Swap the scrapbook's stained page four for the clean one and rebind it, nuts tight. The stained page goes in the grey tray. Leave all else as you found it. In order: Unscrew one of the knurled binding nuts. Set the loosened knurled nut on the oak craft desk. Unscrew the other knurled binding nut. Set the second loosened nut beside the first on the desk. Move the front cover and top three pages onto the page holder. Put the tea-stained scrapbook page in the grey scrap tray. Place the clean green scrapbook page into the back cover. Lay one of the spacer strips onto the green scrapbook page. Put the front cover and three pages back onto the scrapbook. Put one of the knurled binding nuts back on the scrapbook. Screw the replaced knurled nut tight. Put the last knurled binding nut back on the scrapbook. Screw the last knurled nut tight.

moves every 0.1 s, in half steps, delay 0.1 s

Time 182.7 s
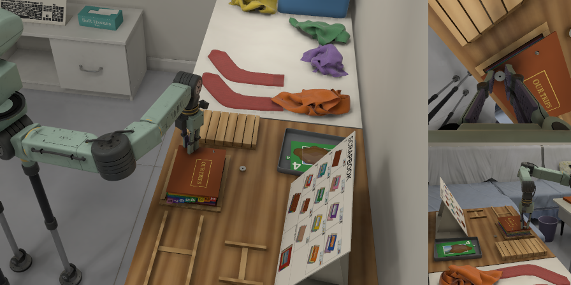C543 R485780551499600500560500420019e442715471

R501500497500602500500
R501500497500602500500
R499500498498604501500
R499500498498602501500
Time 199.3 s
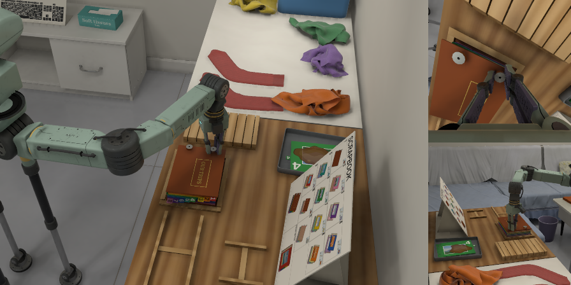C543 R504781548500600500600500510019e446720479

R500500500499616498500
R500500500500614500500
R500500500500614500500
R499500498500616500500
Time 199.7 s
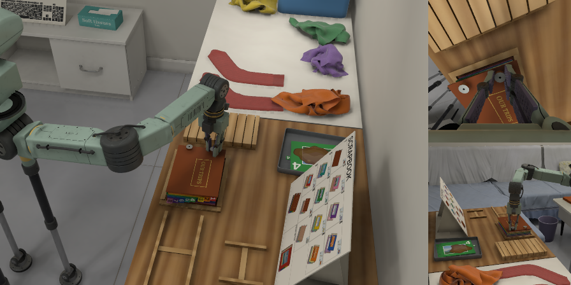C543 R505781548500600500574500432019e446717479

R499500498500614500500
R499500498500616500500
R499500498498614501500
R499500498499614503500
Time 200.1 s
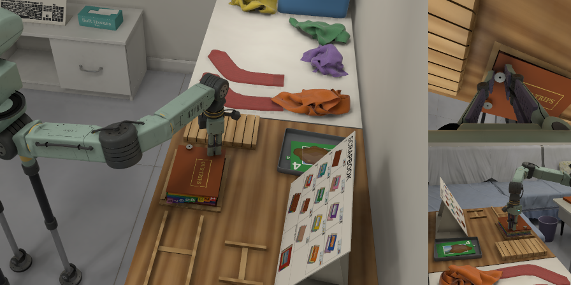C543 R505781548500600500500500400019e445714480

R499500498500616500500
R499500498500614500500
R499500498500614500500
R497500499500612500500
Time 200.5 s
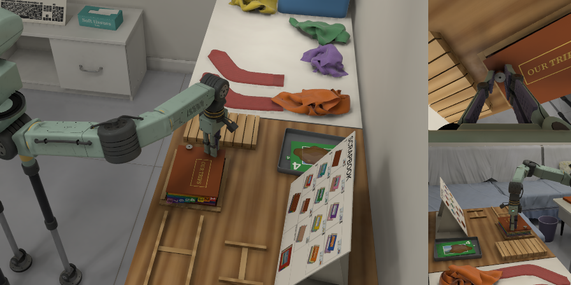C543 R505781548500600500426500433019e445711480

R498500501500614500500
R498500501500616500500
R498500501500614500500
R498500501500606500500
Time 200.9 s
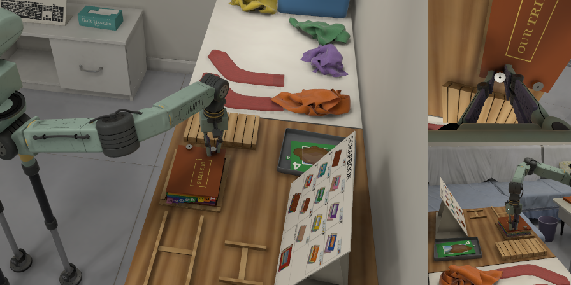C543 R505781548500600500400500509019e444706482

R498498501500570500500
hold
hold
hold
